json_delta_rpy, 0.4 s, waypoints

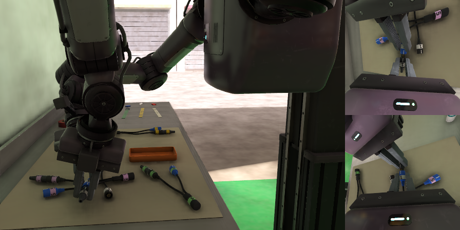R 394 5 860, -15 67 -73, 97 -6 -25, 16. L 393 51 856, 24 -24 -94, -96 5 -26, 15. Base. Camera 292 654 1136, -11 -97 -22, -99 12 0

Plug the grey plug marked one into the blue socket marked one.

{"right": {"position": {"x": 0.0, "y": -0.2, "z": 0.3}, "rotation": {"roll": -0.1, "pitch": -0.3, "yaw": 0.2}, "grip": 0.00}, "left": {"position": {"x": -0.9, "y": -6.5, "z": 0.5}, "grip": 0.00}, "base": {"forward": 0.6, "left": -0.3, "turn_left": 0.0}}
